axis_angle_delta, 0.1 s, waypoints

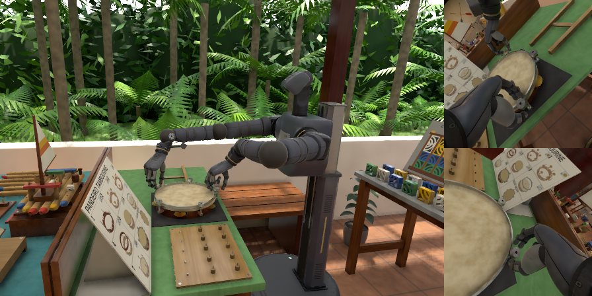R 712 36 72, -1 0 -100, 57 82 0, 33, tips 15 22 125, 24 71 125, 6 71 125, -10 40 66, -22 39 60. L 448 96 70, 0 0 -100, -99 16 0, 34, tips 15 -22 124, 24 -71 126, 7 -72 125, -10 -40 66, -21 -40 59. Base. Camera 652 1300 581, -17 -95 -26, -99 17 4

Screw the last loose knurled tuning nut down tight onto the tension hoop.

right position: 0.0 -0.1 0.0; rotation: -0.10 -0.09 0.99 1.3; gripper: 3.2; thumb: 0.0 0.0 0.0; index: 0.0 0.0 0.0; middle: 0.0 0.0 0.0; ring: 0.0 0.0 0.0; little: 0.0 0.0 0.0
left position: 0.0 0.0 0.0; rotation: 0.00 -0.01 1.00 36.6; gripper: 3.4; thumb: 0.0 0.0 0.0; index: 0.0 0.0 0.0; ring: 0.0 0.0 -0.1; little: 0.0 0.1 0.0
base: 0.0 0.0 -0.1
